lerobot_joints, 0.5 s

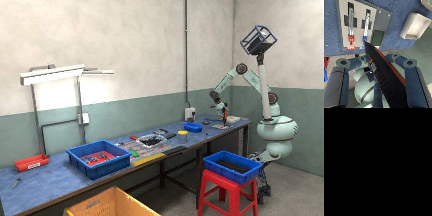R joints -34 28 104 -27 69 159, 341 147 152, -16 -52 -84, -25 -80 54, 40, tips 0 -28 145, 24 13 146, -25 13 146. Torso joints 186. Base. Camera -811 2046 622, 73 -66 -18, -67 -74 -3
{"j1.pos": -34.2, "j2.pos": 28.0, "j3.pos": 104.1, "j4.pos": -27.0, "j5.pos": 69.2, "j6.pos": 158.9, "grip.pos": 28, "thumb_x.pos": 0.0, "thumb_y.pos": -27.7, "thumb_z.pos": 145.2, "index_x.pos": 24.3, "index_y.pos": 13.4, "index_z.pos": 146.1, "middle_x.pos": -24.7, "middle_y.pos": 13.4, "middle_z.pos": 146.0, "t1.pos": 186.2, "forward.pos": 0.0, "left.pos": 0.0, "turn_left.pos": 0.0}

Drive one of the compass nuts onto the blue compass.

{"j1.pos": -34.3, "j2.pos": 27.9, "j3.pos": 104.0, "j4.pos": -27.0, "j5.pos": 69.3, "j6.pos": 158.9, "grip.pos": 17, "thumb_x.pos": 0.0, "thumb_y.pos": -25.3, "thumb_z.pos": 144.0, "index_x.pos": 1.4, "index_y.pos": 10.2, "index_z.pos": 136.2, "middle_x.pos": -1.6, "middle_y.pos": 9.4, "middle_z.pos": 136.0, "t1.pos": 186.2, "forward.pos": 0.2, "left.pos": 0.0, "turn_left.pos": 0.0}
